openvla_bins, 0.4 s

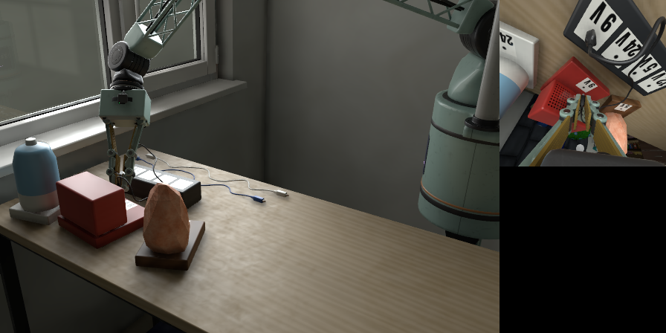R -333 40 1271, -1 97 -23, 100 1 0, 12. Base. Camera 643, 1 -92 -40

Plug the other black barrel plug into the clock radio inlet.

128 141 136 128 128 128 0 128 128 128
